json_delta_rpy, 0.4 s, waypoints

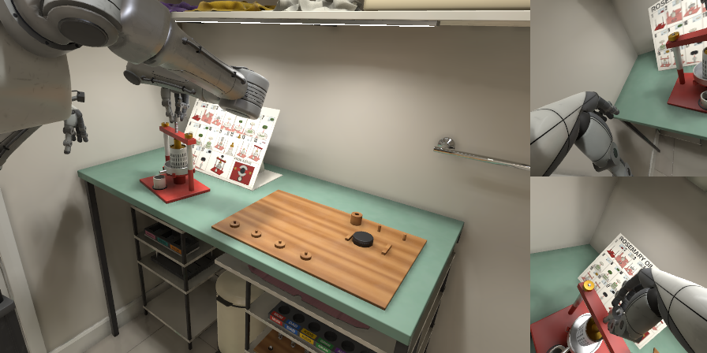R 593 32 1098, -1 0 -100, 100 5 -1, 22, tips 15 31 134, 25 69 135, 6 69 135, -11 44 64. L 370 238 1031, 0 0 -100, -82 -57 0, 104, tips 9 10 133, 25 -112 135, 6 -113 135, -11 -113 131. Base. Camera -315 -719 1370, 84 38 -38, 43 -90 3

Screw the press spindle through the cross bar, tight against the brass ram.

{"right": {"position": {"x": 0.3, "y": -1.9, "z": 2.9}, "rotation": {"roll": 0.5, "pitch": -0.1, "yaw": 49.7}, "grip": 0.23, "thumb": {"thumb_x": 0.1, "thumb_y": 0.5, "thumb_z": -1.3}, "index": {"index_x": 0.0, "index_y": 2.0, "index_z": 0.0}, "middle": {"middle_x": 0.0, "middle_y": 1.0, "middle_z": -1.0}, "ring": {"ring_x": 0.0, "ring_y": 0.0, "ring_z": 0.2}}, "left": {"position": {"x": 0.0, "y": -1.2, "z": 0.4}}, "base": {"forward": 0.0, "left": 0.1, "turn_left": 0.0}}
